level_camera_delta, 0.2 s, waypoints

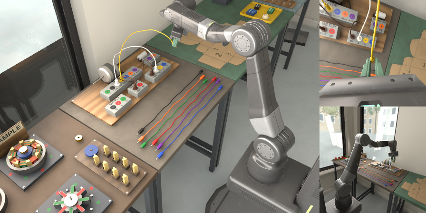R 50 814 1242, -16 96 24, 30 -18 94, 11. Base. Camera 1839, -2 71 71, 100 3 0

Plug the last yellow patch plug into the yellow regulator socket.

R490494496503507517489 B500500500
